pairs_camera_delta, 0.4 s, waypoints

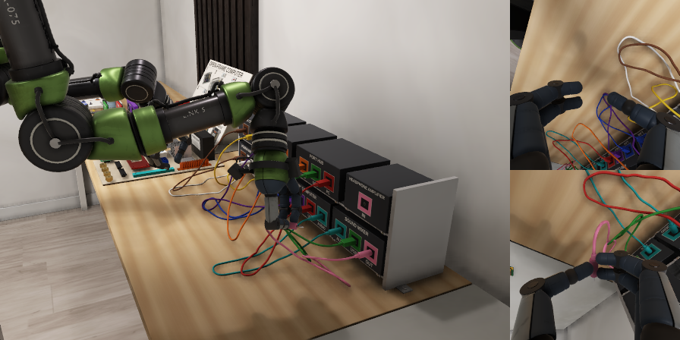R 58 100 828, 25 87 42, 34 -48 81, 3, tips 0 -11 127, 12 10 131, -12 9 131. L -213 -11 1175, 3 94 34, 58 -29 76, 32, tips 0 25 130, 12 -24 131, -12 -24 131. Base. Camera 1305, 0 -93 -36

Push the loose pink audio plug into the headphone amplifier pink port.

R: position x=+58 y=-20 z=+15 rotation rx=-4.4 ry=-33.0 rz=-3.9 grip=-3 thumb thumb_x=+0 thumb_y=+7 thumb_z=-3 index index_x=+0 index_y=-10 index_z=-7 middle middle_x=+0 middle_y=-10 middle_z=-6 | L: position x=+0 y=+0 z=+0 rotation rx=+0.0 ry=+0.0 rz=+0.0 grip=+1 thumb thumb_x=+0 thumb_y=+0 thumb_z=+0 index index_x=+0 index_y=+0 index_z=+0 middle middle_x=+0 middle_y=+0 middle_z=+0 | base forward=+0 left=+0 turn_left=+0.0
